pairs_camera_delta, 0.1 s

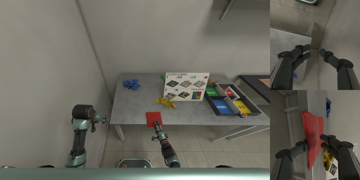R 181 304 792, -21 -50 84, 0 -86 -51, 25, tips 0 -21 145, 12 20 147, -12 22 146. L -247 220 637, 0 49 87, -98 15 -8, 20, tips 0 19 146, 12 -18 146, -12 -18 146. Base. Head 0 49. Camera 1610, 0 -66 -75

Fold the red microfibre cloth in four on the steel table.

R: position x=+0 y=+1 z=+2 grip=-7 thumb thumb_x=+0 thumb_y=+4 thumb_z=+0 index index_x=+0 index_y=-5 index_z=+0 middle middle_x=+0 middle_y=-4 middle_z=+0 | L: position x=+0 y=+0 z=+0 thumb thumb_x=+0 thumb_y=+0 thumb_z=+0 index index_x=+0 index_y=+0 index_z=+0 middle middle_x=+0 middle_y=+0 middle_z=+0
